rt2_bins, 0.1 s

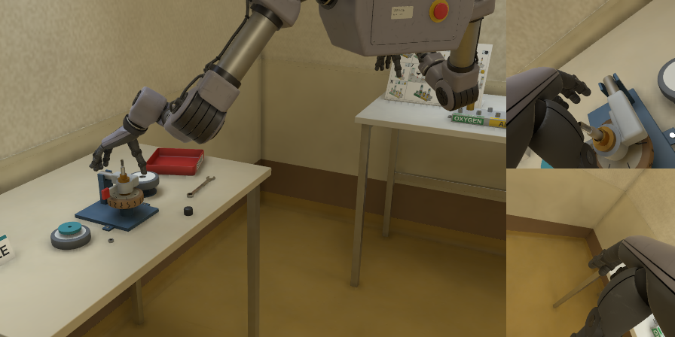R 522 -339 325, 0 0 -100, 100 0 0, 96, tips 15 -12 123, 26 105 124, 5 106 125, -16 106 122, -40 102 103. L 387 565 149, 0 0 -100, -66 -75 0, 96, tips 15 18 120, 27 -111 121, 5 -112 122, -17 -112 118, -41 -106 101. Base. Camera -1124 726 737, 88 -31 -37, -34 -94 0

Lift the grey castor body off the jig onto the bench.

0 128 128 128 128 128 128 0 128 128 128 128 128 128 128 128 128 128 128 128 128 128 128 128 128 125 128 128 129 0 128 125 129 128 131 129 128 131 129 128 131 129 128 130 129 128 128 128
